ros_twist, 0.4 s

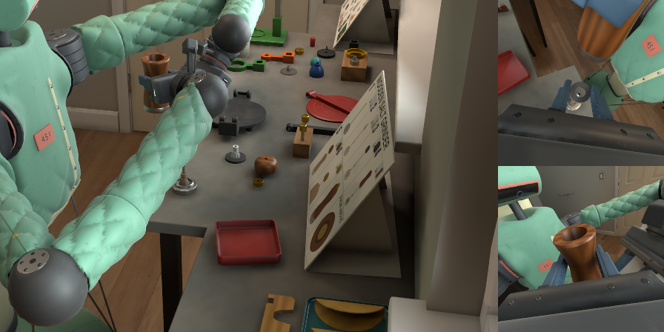R 418 -35 300, -68 70 -19, 72 70 0, 48. L 460 16 196, -39 -59 -71, -83 55 0, 35. Camera 902 -1561 1020, -16 85 -50, 98 19 2

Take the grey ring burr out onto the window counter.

right_twist: {linear: {x: 0.000, y: -0.001, z: 0.000}, angular: {x: 0.00, y: 0.00, z: 0.00}}
right_gripper: {position: 0.038}
left_twist: {linear: {x: 0.098, y: -0.061, z: -0.050}, angular: {x: 0.00, y: 0.00, z: 0.28}}
left_gripper: {position: 0.029}
